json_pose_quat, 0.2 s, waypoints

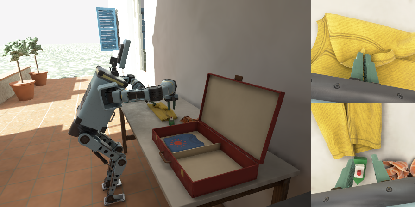R 561 -211 905, 1 -1 -100, 100 0 1, 36. L 523 138 841, 67 -1 -74, -1 -100 1, 4. Base. Camera -64 -1702 1480, 29 90 -31, 95 -32 -3
{"right": {"position": [0.561, -0.211, 0.905], "rotation": [0.005, 0.709, 0.706, -0.001], "gripper": 0.036}, "left": {"position": [0.523, 0.138, 0.841], "rotation": [0.006, 0.933, -0.004, 0.360], "gripper": 0.004}, "base": [0.000, 0.000, 0.000]}

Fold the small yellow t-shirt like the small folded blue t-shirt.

{"right": {"position": [0.563, -0.203, 0.891], "rotation": [0.005, 0.709, 0.705, -0.001]}, "left": {"gripper": 0.006}}
